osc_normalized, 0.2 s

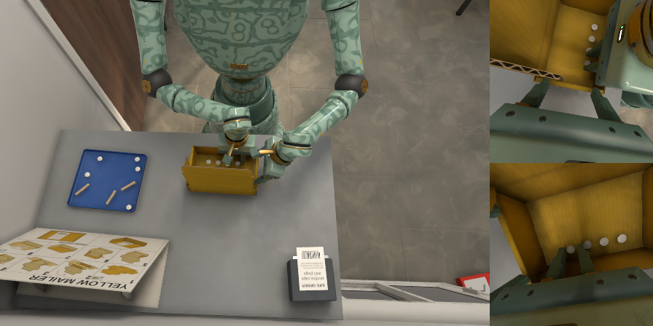R 426 9 31, 18 -1 -98, -1 -100 1, 24. L 463 82 77, 0 -44 -90, -100 1 0, 79. Base. Camera 833 68 1029, -37 -3 -93, -6 100 -1

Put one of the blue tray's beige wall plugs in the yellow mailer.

[-0.002, -0.040, 0.254, 0.014, -0.002, 0.000, 0.56, 0.000, 0.000, 0.000, 0.000, 0.000, 0.000, -0.44, 0.000, 0.000, 0.000]
